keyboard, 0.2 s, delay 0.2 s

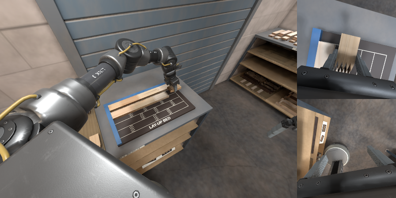R 509 412 162, 0 100 0, 88 0 -48, 110. L 176 568 612, 30 94 16, 47 0 -88, 47. Base. Head 29 49. Camera 643, 0 75 66, 100 0 0

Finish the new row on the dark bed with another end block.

L> a3 f16 s2 x14
